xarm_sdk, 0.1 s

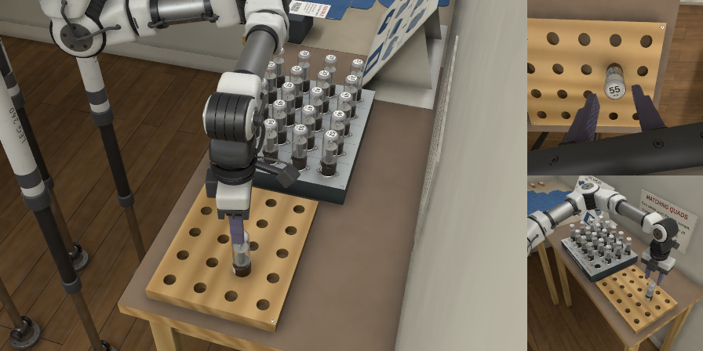R 653 -292 140, 1 -1 -100, 23 -97 1, 42. Base. Camera 879 -885 861, -21 69 -69, 96 28 -1
arm.set_servo_cartesian([652.8, -291.8, 139.6, 179.4, -0.6, 13.4])
arm.set_gripper_position(328)
base.move(0.0, 0.0, 0.0)

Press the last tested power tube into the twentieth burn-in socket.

arm.set_servo_cartesian([653.3, -291.4, 134.8, 179.3, -0.6, 13.4])
base.move(0.0, -0.1, 0.0)
